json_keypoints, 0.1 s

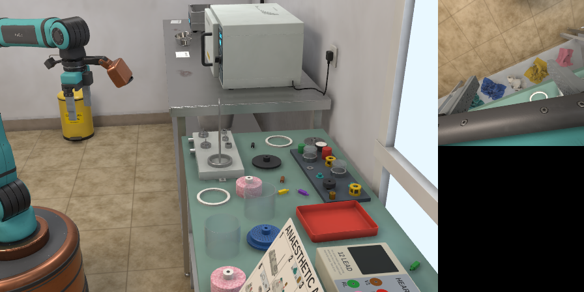R 505 -245 332, 0 0 -100, 0 100 0, 110. Base. Camera 1081 -1606 849, -11 90 -41, 99 11 -1
{"arm": {"points": [505.0, -244.7, 451.9, 505.0, -309.6, 331.9, 505.0, -179.6, 332.0]}, "base": [0.0, 0.0, 0.000]}

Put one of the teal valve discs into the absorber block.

{"arm": {"points": [506.4, -244.7, 451.3, 506.3, -309.6, 331.2, 506.3, -179.6, 331.3]}, "base": [24.3, 0.0, 0.000]}
